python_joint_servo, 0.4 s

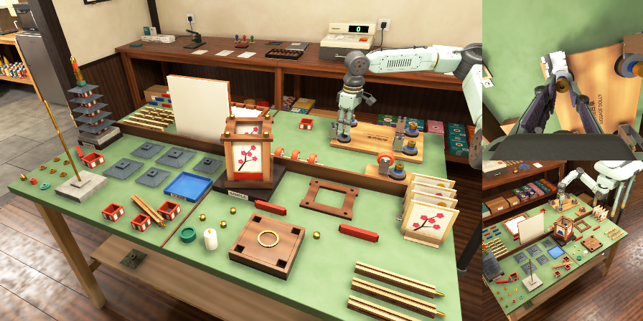R joints 92 109 -85 109 110 -88 38, 604 -267 74, 1 0 -100, -35 -94 0, 23. Torso joints 596. Base. Camera 615 829 642, 30 -77 -56, -94 -33 -5
arm.servo_j([1.609, 1.908, -1.479, 1.896, 1.914, -1.543, 0.658])
arm.gripper.move(0.023)
torso.move(0.596)
base.move(0.000, 0.000, 0.000)

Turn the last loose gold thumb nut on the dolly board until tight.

arm.servo_j([1.607, 1.906, -1.480, 1.889, 1.921, -1.547, 0.662])
arm.gripper.move(0.062)
